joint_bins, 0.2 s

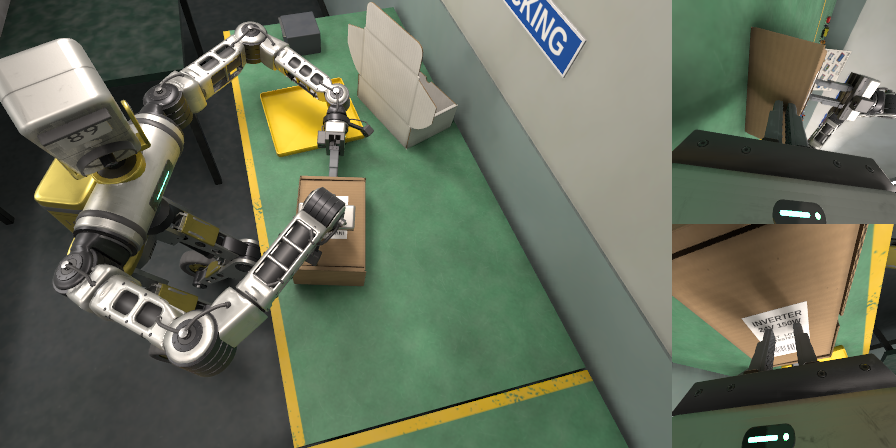R joints 106 25 -91 85 117 -76 -33, 469 -2 100, -2 42 -91, -100 -6 -1, 26. L joints 93 64 -101 97 -18 53 5, 459 151 67, 6 -94 -34, 3 -34 94, 6. Torso joints 222. Base. Camera 537 -459 881, -6 50 -86, 99 12 1

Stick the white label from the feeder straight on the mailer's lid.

130 112 125 119 129 133 134 61 128 128 128 128 128 128 128 19 128 128 128 128
